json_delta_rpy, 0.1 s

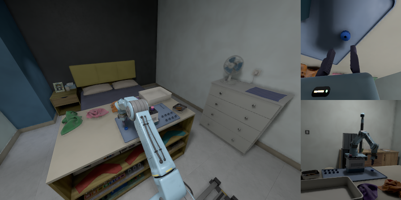R 713 -10 97, -1 0 -100, -73 68 1, 41. Base. Camera 18 138 729, 74 -44 -50, -51 -86 0

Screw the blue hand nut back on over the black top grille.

{"arm": {"position": {"x": 0.0, "y": 0.4, "z": -7.2}}}
